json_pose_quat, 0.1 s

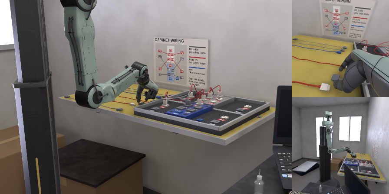R 386 417 37, -24 40 -88, 86 51 0, 20, tips 19 29 149, 20 83 150, 8 53 89, -14 48 79. Base. Camera 111 -1481 531, 15 96 -24, 99 -16 -2
{"arm": {"position": [0.386, 0.417, 0.037], "rotation": [0.211, -0.481, -0.842, -0.119], "gripper": 0.020, "thumb": [0.019, 0.029, 0.149], "index": [0.020, 0.083, 0.150], "middle": [0.008, 0.053, 0.089], "ring": [-0.014, 0.048, 0.079]}, "base": [0.000, 0.000, 0.000]}

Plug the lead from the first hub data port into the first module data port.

{"arm": {"position": [0.383, 0.418, 0.024], "rotation": [0.211, -0.487, -0.839, -0.120], "thumb": [0.020, 0.029, 0.149], "ring": [-0.014, 0.049, 0.079]}}
